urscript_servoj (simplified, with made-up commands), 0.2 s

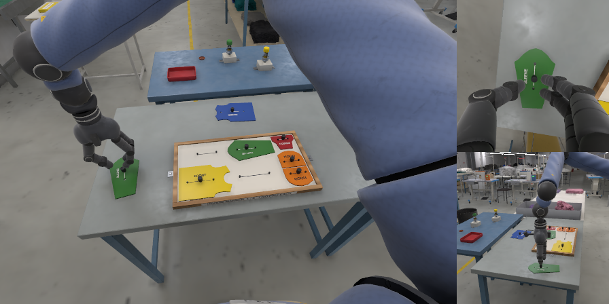R joints 113 -9 -113 97 -61 20 -84, 614 278 63, -1 -1 -100, 17 -99 1, 28, tips 0 -26 176, 15 25 178, -15 25 178. Torso joints 614. Base. Camera 134 -11 607, 65 -10 -75, -15 -99 0
servoj([1.9703, -0.1532, -1.9725, 1.6866, -1.0709, 0.3480, -1.4641])
rq_move(208)
set_thumb([0.000, -0.026, 0.176])
set_index([0.015, 0.025, 0.178])
set_middle([-0.015, 0.025, 0.178])
set_torso([0.614])
set_base([0.000, 0.000, 0.0000])

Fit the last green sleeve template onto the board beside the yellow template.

servoj([1.9632, -0.1536, -1.9723, 1.6867, -1.0711, 0.3361, -1.4643])
rq_move(207)
set_base([0.000, 0.000, 0.0006])
